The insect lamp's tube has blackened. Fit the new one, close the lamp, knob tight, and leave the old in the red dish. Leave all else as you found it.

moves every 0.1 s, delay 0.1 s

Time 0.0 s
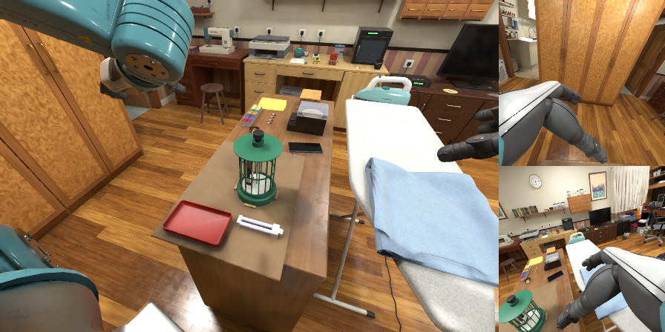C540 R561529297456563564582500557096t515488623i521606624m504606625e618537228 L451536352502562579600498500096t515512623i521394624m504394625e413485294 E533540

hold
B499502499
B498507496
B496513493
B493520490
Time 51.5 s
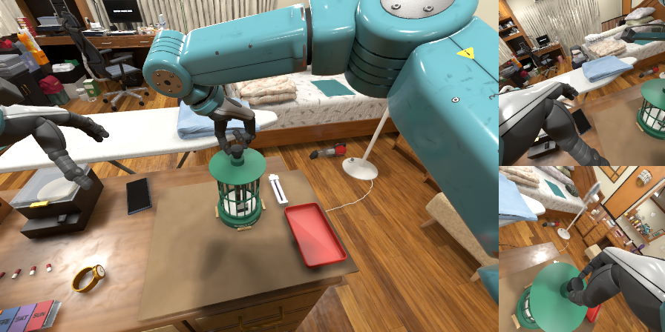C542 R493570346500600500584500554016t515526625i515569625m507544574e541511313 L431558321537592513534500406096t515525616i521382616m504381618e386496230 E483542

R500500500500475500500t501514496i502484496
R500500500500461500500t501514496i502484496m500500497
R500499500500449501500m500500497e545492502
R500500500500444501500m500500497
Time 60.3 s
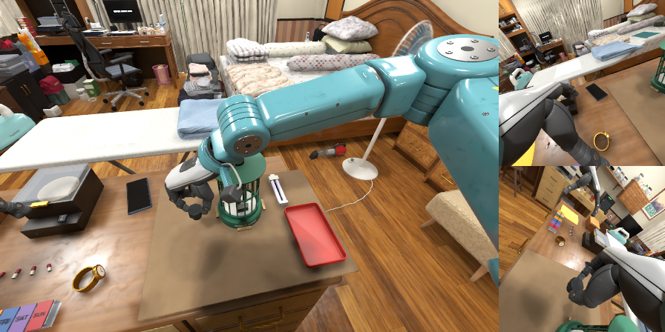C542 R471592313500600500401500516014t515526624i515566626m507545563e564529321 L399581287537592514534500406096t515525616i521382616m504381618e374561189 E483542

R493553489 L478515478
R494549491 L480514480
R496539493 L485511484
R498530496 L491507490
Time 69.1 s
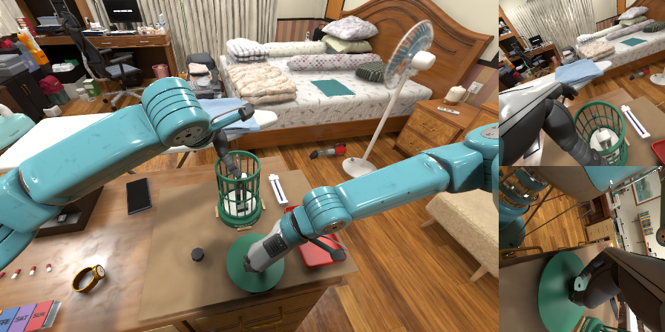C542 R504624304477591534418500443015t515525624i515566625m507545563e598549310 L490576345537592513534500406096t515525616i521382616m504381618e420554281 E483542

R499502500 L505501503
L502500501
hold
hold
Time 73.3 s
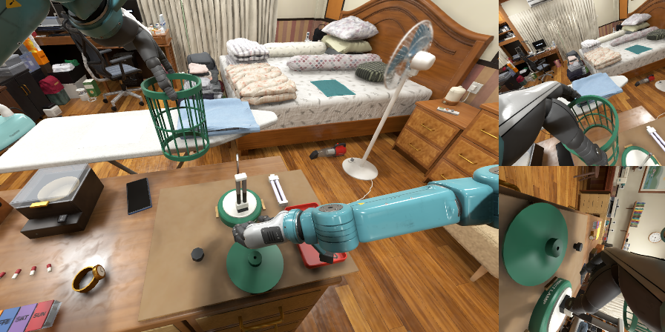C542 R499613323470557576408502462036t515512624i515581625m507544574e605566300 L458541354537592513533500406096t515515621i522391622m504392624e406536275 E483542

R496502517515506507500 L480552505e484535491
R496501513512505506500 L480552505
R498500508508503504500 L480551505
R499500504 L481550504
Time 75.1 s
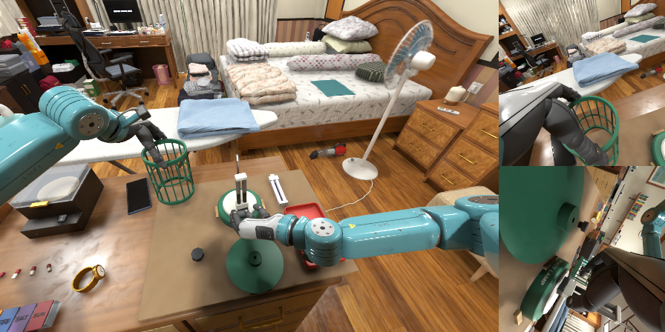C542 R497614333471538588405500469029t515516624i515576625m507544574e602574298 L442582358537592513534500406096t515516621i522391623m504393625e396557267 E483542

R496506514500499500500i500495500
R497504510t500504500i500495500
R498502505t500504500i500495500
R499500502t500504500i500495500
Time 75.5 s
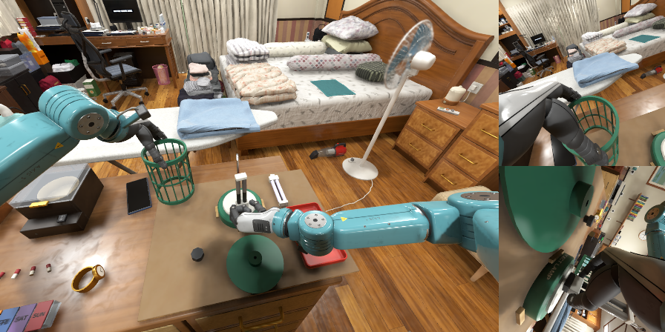C542 R495616338470537588405500468022t515521624i515570625m507544574e601575299 L442582358537592513534500406096t515516621i522391623m504393625e396557267 E483542

R500500501t500504500i500495500
Rt500506499i501493499m500500499
Rt501520494i503479493m500500497
Rt503533488i505467486
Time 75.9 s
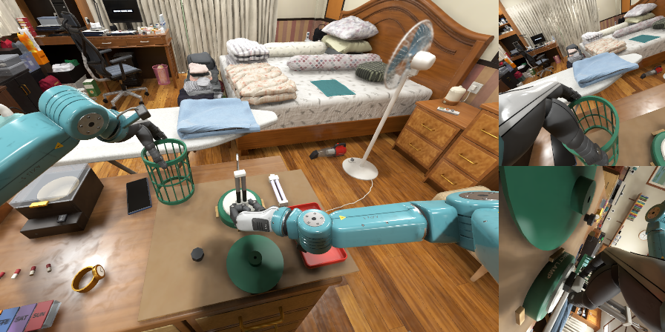C542 R495616338470537588405500468018t515523624i515568626m507544574e601575299 L442582358537592513534500406096t515516621i522391623m504393625e396557267 E483542

Rt504536486i506464483m500500497
Rt504537485i506463482m500500497
R501500500m500500497
R500497500m500500497
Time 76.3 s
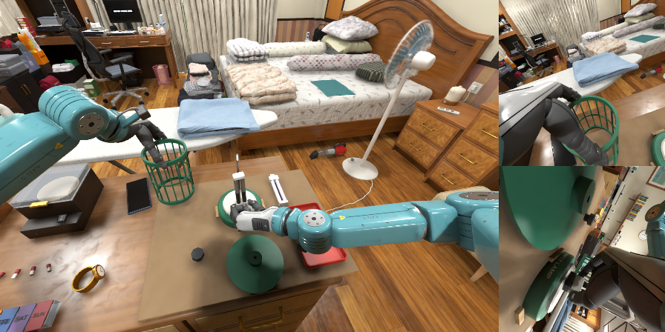C542 R495616338470537588405500468016t515525624i516567625m507544570e601575299 L442582358537592513534500406096t515516621i522391623m504393625e396557267 E483542

R500494500m500500497
R500493500
R500494500m500500497
R500494500 Lt499487502i497515503m502509501
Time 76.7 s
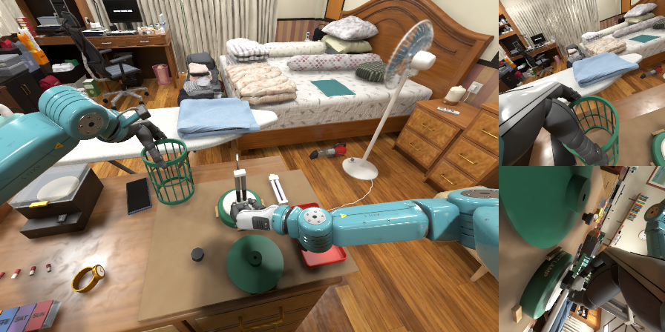C542 R495614338470537588405500468016t515525624i516567625m507544567e601573300 L442582358537592513534500406096t515516621i522391623m504393625e396557267 E483542

R500494500m500500497
R500494500
R500495500
Rm500501499
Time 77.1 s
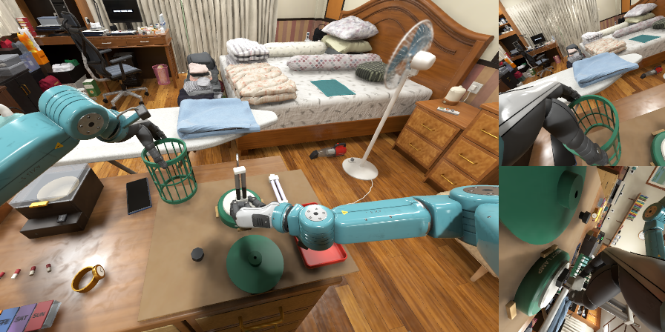C542 R495611338470537588405500468016t515525624i515567625m507544564e601572300 L442582358537592513534500406096t516515621i521391622m504392625e396557267 E483542

hold
hold
R504499497
R509497494
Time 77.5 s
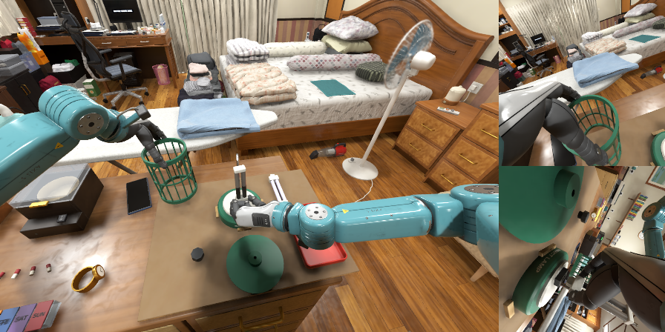C542 R495611338470537588405500468016t515525624i515567625m507545563e602572300 L442582358537592513534500406096t516515621i521391622m504393625e396557267 E483542

R516495489
R521494485499500500500
R525495484494500499500 Lt498489502i499516504
R527496485488500497500
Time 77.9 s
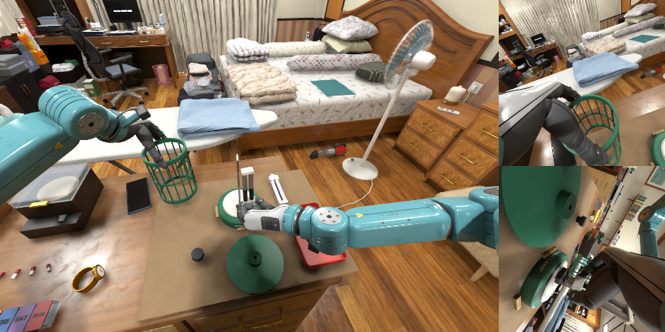C542 R502609333471539587405500468016t515525624i515567625m507545563e610567295 L442582358537592513534500406096t516515621i521391622m504393625e396557267 E483542

R528500487480501494500
R528503488475502493500
R526503490473502493500
R525503491473502493500
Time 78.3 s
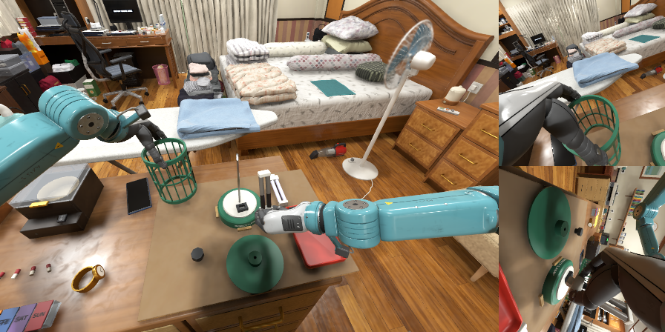C542 R514610327476565572405498470016t515525624i515567625m507545563e617554292 L442582358537592513534500406096t515516621i521391622m504393625e396557267 E483542

R523503492475502494500e506471498
R522503493476502494500
R522504494476502493500
R524505492473502493500
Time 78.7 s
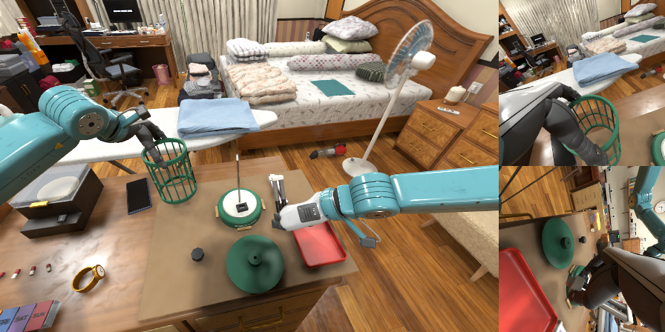C542 R525612323485588546404497474016t515525624i515567625m507545563e619544291 L442582358537592513534500406096t515516621i521391622m504393625e396557267 E483542

R526505491471502493500
R527505491470502493500
R527506491470501493500
R526507491470502493500
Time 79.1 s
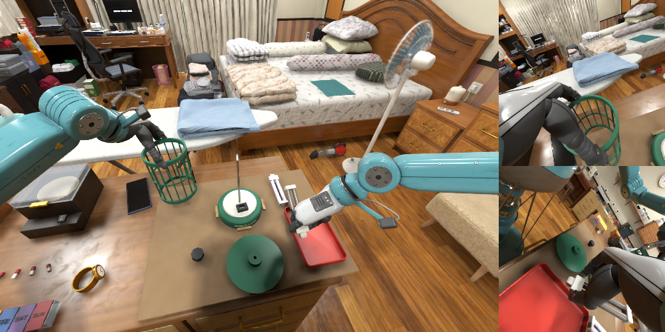C542 R536615318495600507403497478016t515525624i515567625m507545563e619543291 L442582358537592513534500406096t515516621i521391622m504393625e396557267 E483542

R524507491472502493500
R519505493478501494500
R513503496485501496500
R507502498
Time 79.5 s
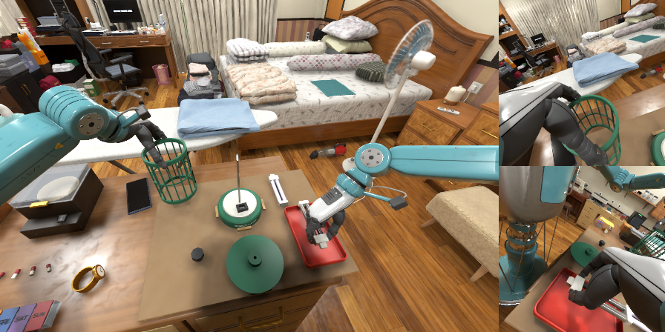C542 R546617314504596472402498480016t515525624i515567625m507545563e617544294 L442582358537592513534500406096t515516621i521391622m504393625e396557267 E483542

R502501499498500499500
hold
hold
R500502500
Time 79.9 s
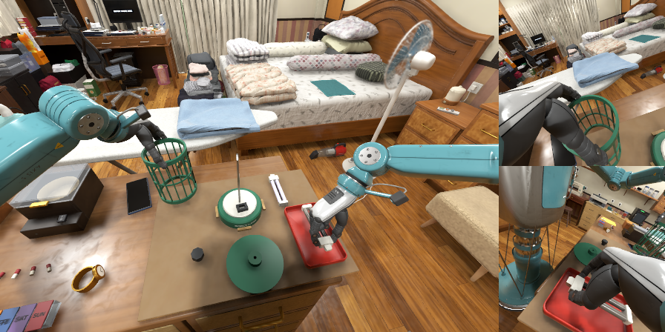C542 R547618313505595468402498481016t515525624i515567625m507545563e616545294 L442582358537592513534500406096t515516621i521391622m504393625e396557267 E483542

R500505500e498497503
R500510501t505536485e496499505
R500513502
R499516501
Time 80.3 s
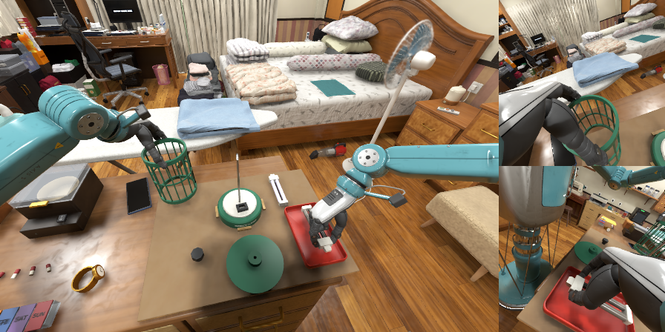C542 R547620313505595468402499481016t515525624i515567625m507545563e615544296 L442582358537592513534500406096t515516621i521391622m504393625e396557267 E483542

R499515501
R500511500
R500507500
hold
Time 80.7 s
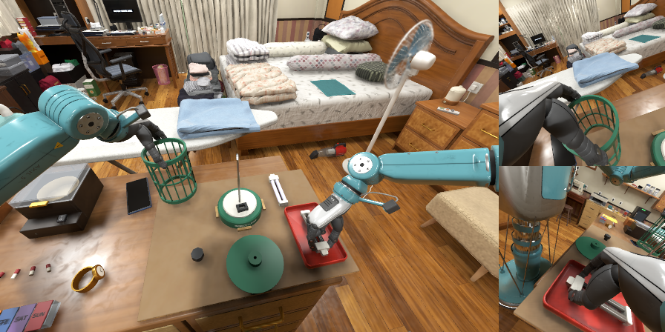C542 R547626313505595468402498481016t516525624i515567625m507545563e614546297 L442582358537592513534500406096t515516621i521391622m504393625e396557267 E483542

hold
R500500500
hold
Rt503528491i504471489
Rt501510498i501490498
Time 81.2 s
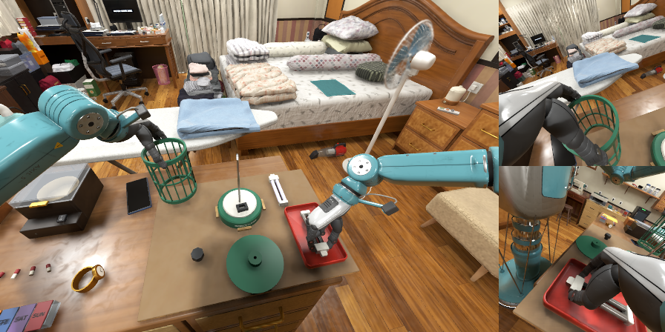C542 R547626314505595468402498481016t516525624i516567625m507545563e614546297 L442582358537592513534500406096t515516621i521391622m504393625e396557267 E483542

Rt500499500i496500500 Lt500488502i498516504m501510501
R500500500500499500500t503498500i488503500
Rt502498500i496502499
R500497500t501498499i499502499
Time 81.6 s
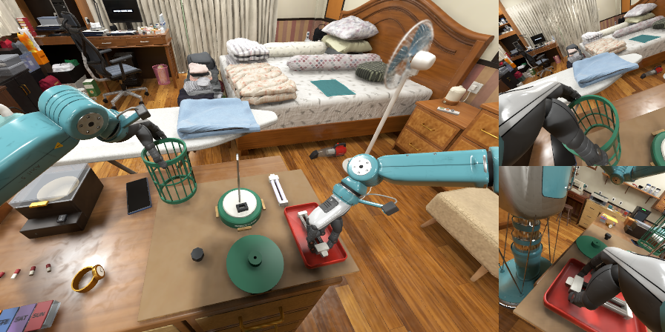C542 R547626314505595468402498480020t515522624i516569626m507545563e613546297 L442582358537592513534500406096t516516621i521391622m504393625e396557267 E483542

R500493500t500495500i499505500m500500502
R500485501t500490500i499511500m500499506
R499479503501500500500
R495478511504500501500t500495501i500506500m500500506
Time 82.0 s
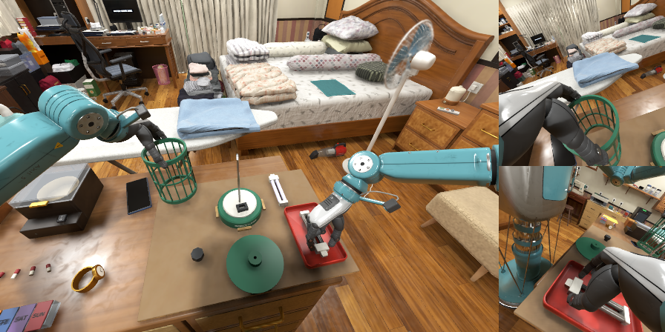C542 R547622314505595468402499480030t515516624i515577626m507544566e615545296 L442582358537592513534500406096t516515621i521391622m504393625e396557267 E483542

R491482522509500502500m499500506 Lt498488503i498517505
R487488533514500502500
R483493542518500503500e490494511
R481496546520500503500e487496513
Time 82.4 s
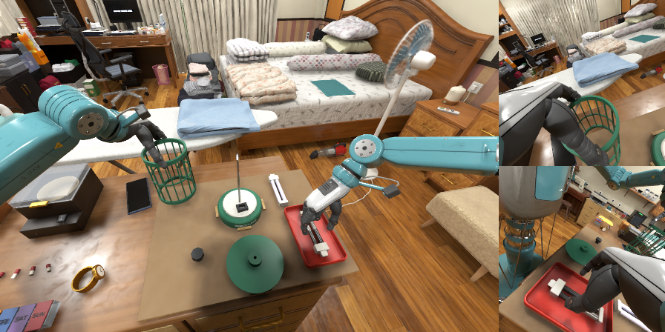C542 R542616325503599483402499480035t515513625i515580626m506544573e613543299 L442582358537592513534500406096t516517620i521393623m504394625e396557267 E483542

R481496548521501504500m500500501e488497512 Lt498487503i498514503m502508501
R481496547521501504500e487499512
R481497547521500504500e487500512
R481497547521500504500e486501512
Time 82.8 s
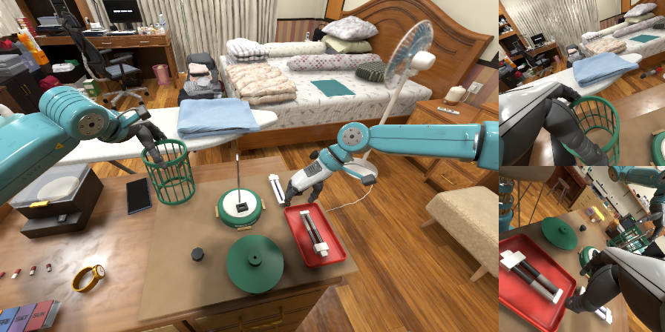C542 R534614346497599512402500480034t515513625i515580626m506544574e607542304 L442583358537592513534500406096t515517621i521392623m504394625e396558267 E483542

R482498546520500503500
R483501543517500503500
R485506538513501502500
R488510532507501502500
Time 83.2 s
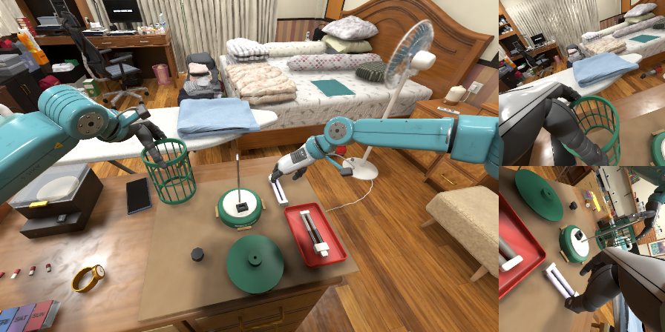C542 R526613366493592538402500480034t515513625i515580626m506544574e599545310 L442582358537592513534500406096t515517621i521392623m504394625e396557267 E483542

R490512526
R493511518501500500500
R495508511
R498504505
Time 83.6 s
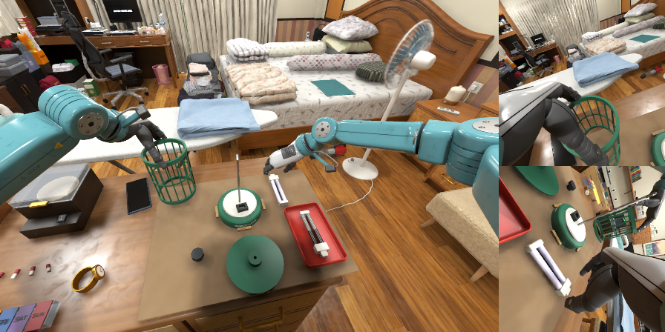C542 R522618376492591541402500480034t515513625i515580626m506544574e592550313 L442582358537592513534500406096t515517621i521392623m504394625e396557267 E483542

hold
hold
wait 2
R501502500t500502500i500497500
R501506500t500505500i500495500 Lt500487503m501508502
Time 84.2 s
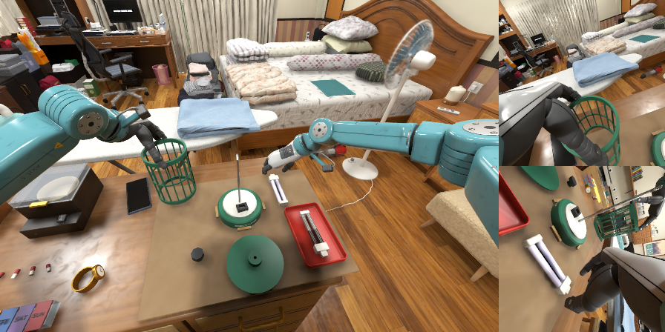C542 R522618377492591542402501480034t515513625i515580626m506544574e592550313 L442582358537592513534500406096t515517621i521392623m504394625e396557267 E483542

R500511500i500495500e496503501
R499514500t500505500i500494500
R500515500t500505500i500494500
R500515499i500494500
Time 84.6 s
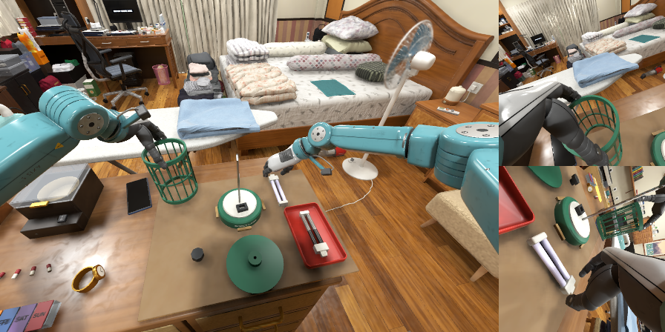C542 R522624377492591542402501480026t516518625i515574626m506544574e590553314 L442583358537592513534500406096t516517621i521392623m504394626e396558267 E483542

R500511500t500505500i500494500
R500506500t500505499i500493499
R500502500500500501500t500506499i500493499
Rt500507498i501492498
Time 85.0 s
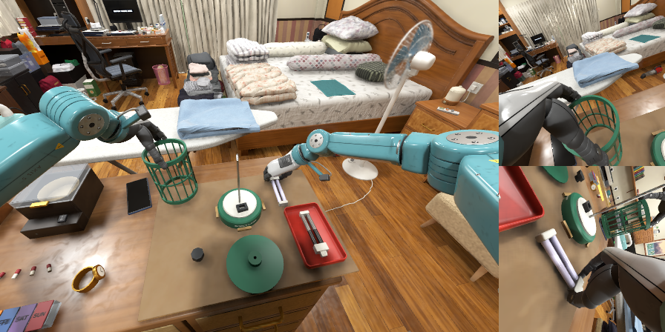C542 R522628377492591542402500480019t516522625i515569626m506544574e590555314 L442583358537592513534500406096t516517621i521392623m504394626e396558267 E483542

Rt501521494i503479493m500500497
Rt503534488i505467486
Rt504538485i506464483m500500497
Rm500500497
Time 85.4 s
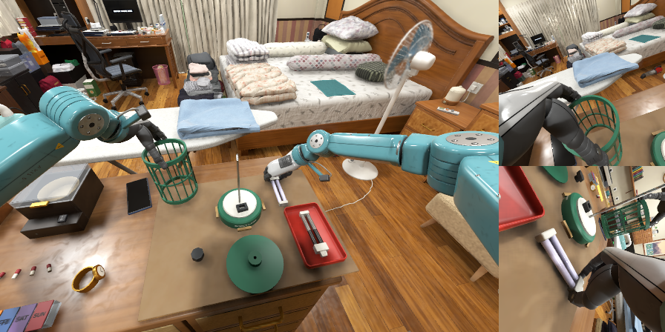C542 R522628377491591542402500480016t515524624i517567625m506544572e590555313 L442583358537592513534500406096t516517621i521392623m504394626e396558267 E483542

Ri505464483m500500497
Rm500500497
R500499500m500500497
R500494500
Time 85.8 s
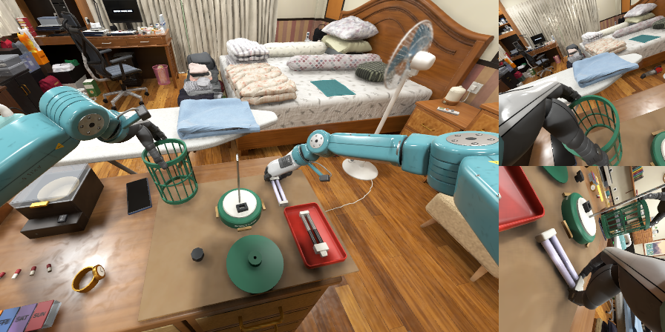C542 R522628377491591541402500480016t515525624i515567625m506544568e590555313 L442583358537592513534500406096t516517621i521392623m504394626e396558267 E483542

R500488500m500500497
R500479500
R500472499500501500500m500500497
R501470494500505503500e515480495
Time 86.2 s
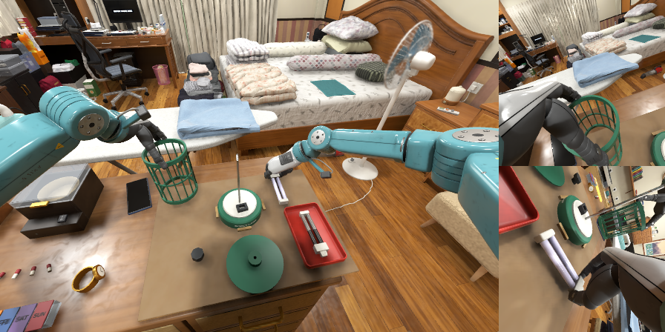C542 R522621377492591542402500481016t515525624i515567625m506544565e592551313 L442583358537592513534500406096t516517621i521392623m504394626e396557267 E483542

R504473489500510507500e522481490
R506482483499515511500m500501499e528486484 Lt498487503i499515504m501509501
R507489480500519514500e528487482
R505494478500519515500e520479486
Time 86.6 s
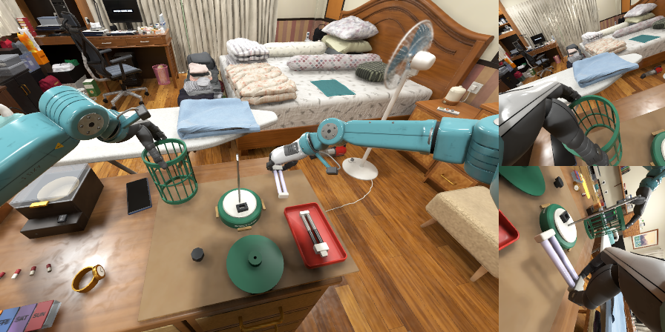C542 R524612371489590543401489497016t515525624i515567625m506544563e603543307 L442582358537592513534500406096t515517621i521392623m504394626e396558267 E483542

R499496481500514512500e503465498
R501496487499509508500e491461504
R504497492499507506500e497478500
R507499494499508505500e506497495
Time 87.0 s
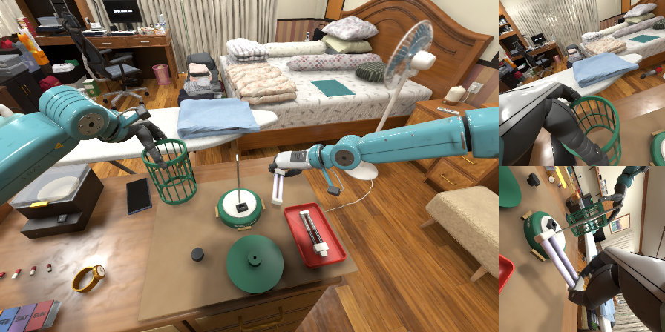C542 R525609365483587546405473515016t515525624i515567625m506545563e603530306 L442582358537592513534500406096t515517621i521392623m504394626e396557267 E483542

R505499493500507505500e508502494
R503500491500507504500e505501496
R502500492500507504500e505502496
R502499492500507505500e508504494
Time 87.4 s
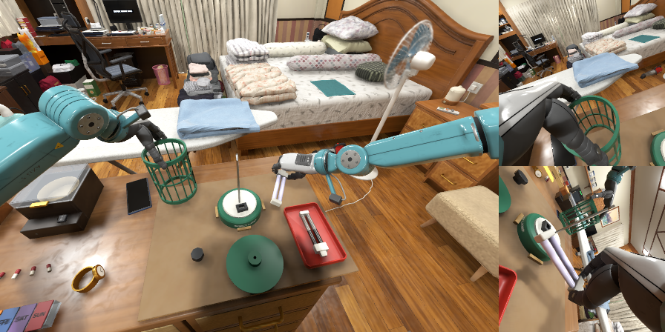C542 R526609362482586548409467525016t515525624i515567625m506545563e606532304 L442583358537592513534500406096t515517621i521392623m504394626e396558267 E483542

R503498492500506505500
R504497488500510508500
R505495477500520516500e520521483
R508494467500529522500e526536476
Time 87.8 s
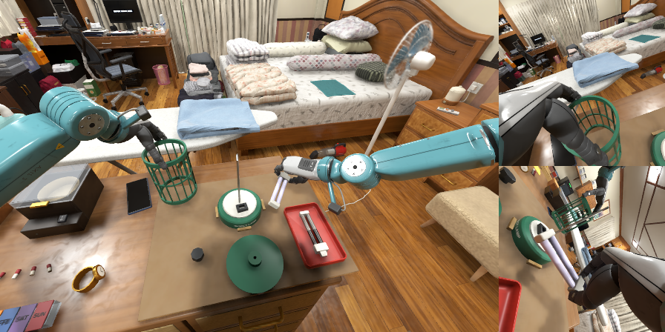C542 R527608358480584551418457537016t515525624i515567625m506545563e611536300 L442583358537592513534500406096t515517621i521392623m504394626e396558267 E483542

R512493463500533524500e521541477
R510492465500533525500e508537488
R504494470500532526500e492533506 Lt500487503i498516504
R496497477499530528500
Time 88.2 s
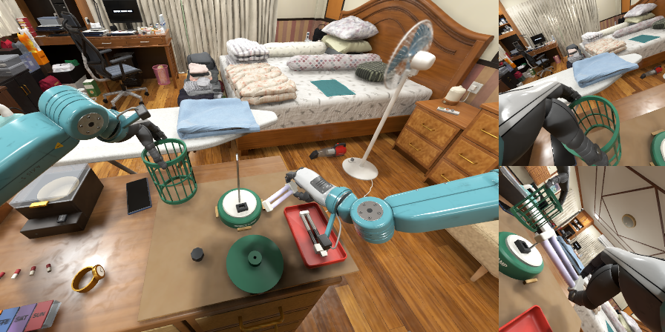C542 R531605343477577560462436567016t515525624i515567625m506545563e615551295 L442582358537592513534500406096t515517621i521392623m504394626e396557267 E483542

R487500486498527530500
R479502492498525532500e458546522
R475503495498524533500e459557509
R475504496498524534500e460564495
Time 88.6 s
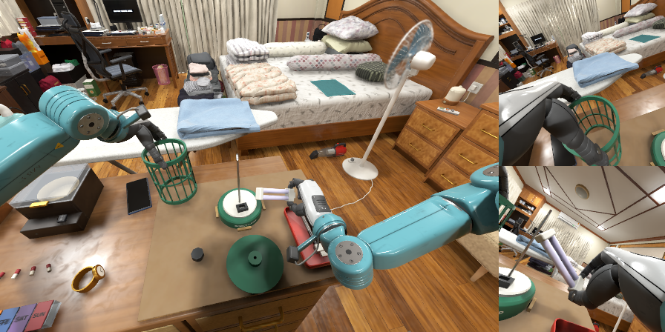C542 R525605338470567568519435573016t515525624i515567625m506545563e600569303 L442582358537592513534500406096t516517621i521392623m504394626e396557267 E483542

R476504496498524533500e459566483
R475504496498524533500e456565473
R475504496498524533500e452561465
R476504497498524532500e448554459
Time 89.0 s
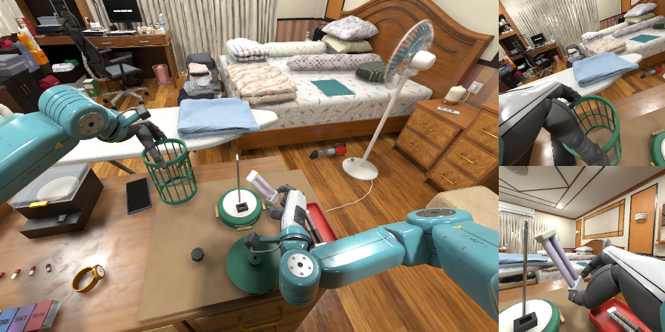C542 R514606336466554577570460559016t515525624i515567625m506545563e581596293 L442582358537592513534500406096t516517621i521392623m504394626e396557267 E483542

R476504497498523530500e446544456
R476505498499519526500e448532459
R477507501499512518500e458520469
R479508504500507510500e468511478
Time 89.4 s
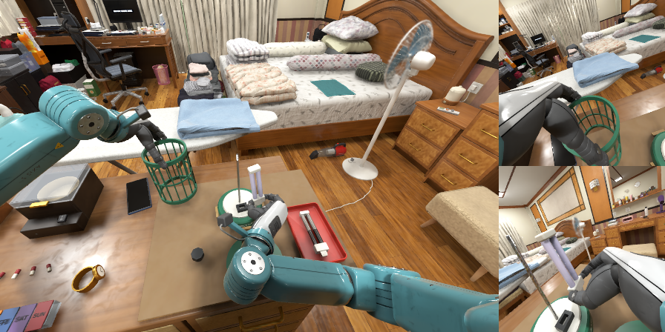C542 R505608336471544585594495535016t515525624i515567625m506545563e561611277 L442582358537592513534500406096t516517621i521392623m504394626e396558267 E483542

R481508505e475506484
R484507504e482504488
R488506503
R493503503
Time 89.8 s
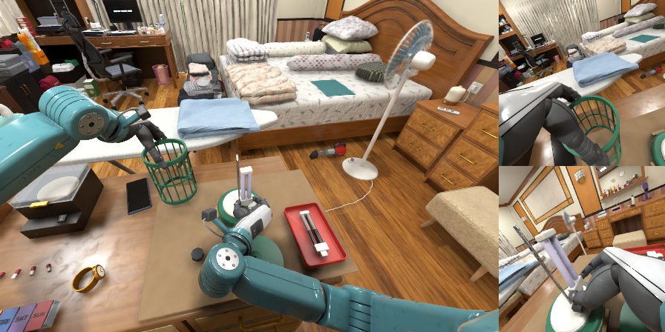C542 R497611338472542586595500531016t515525624i515567625m506545563e552612271 L442582358537592513534500406096t516517621i521392623m504394626e396557267 E483542

R497501502
R499500500
hold
hold
hold
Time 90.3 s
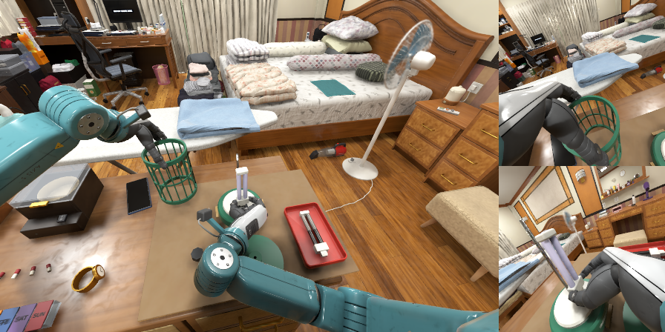C542 R496611338472542586595500531016t515525624i515567625m506545563e551612272 L442582358537592513534500406096t516517621i521392623m504394626e396557267 E483542

R500501500
R499502500500501499500
R499503500
R499504500
R500505499
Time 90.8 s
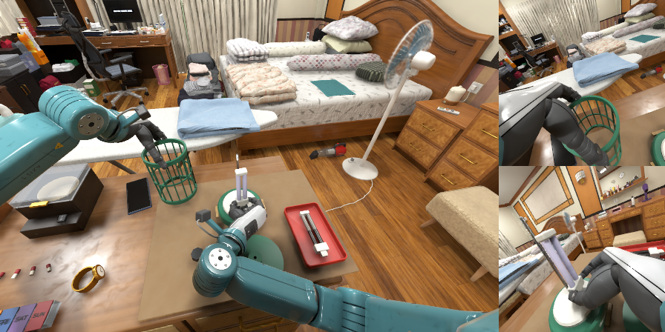C542 R496613338473543586595499530016t515525624i515567625m506545563e551612271 L442582358537592513534500406096t516517621i521392623m504394626e396557267 E483542

R500505499
R500505500
R500505500
R500506500
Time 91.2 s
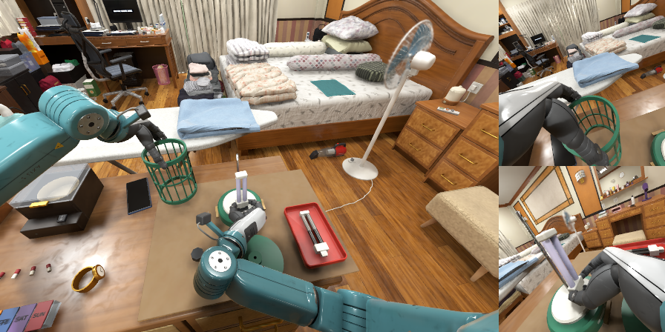C542 R496615338473542586595499530016t515525624i515567625m506545563e551612270 L442582358537592513534500406096t516517621i521392623m504394626e396557267 E483542

R500505500
R500504500
R500503500
R500501500
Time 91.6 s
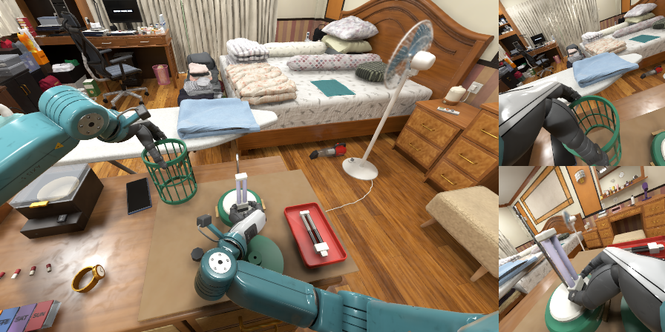C542 R496616338473542587595499530016t516525624i515567625m506545563e551613270 L442582358537592513534500406096t516517621i521392623m504394626e396557267 E483542

R500500500
hold
R500500500499501500500
hold
R500500500500500500500
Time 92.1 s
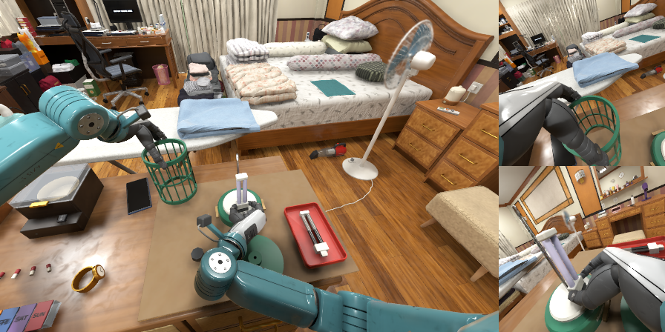C542 R496616338474543586596499530016t516525624i515567625m506545563e551613270 L442582358537592513534500406096t516517621i521392623m504394626e396557267 E483542

Rt502523493i504477492 L501497500
Rt500504499i500496499 L503490499
Rt500499500i500501500 L507480498t498487503
Rt500499500i499501500 L512467497500500501500
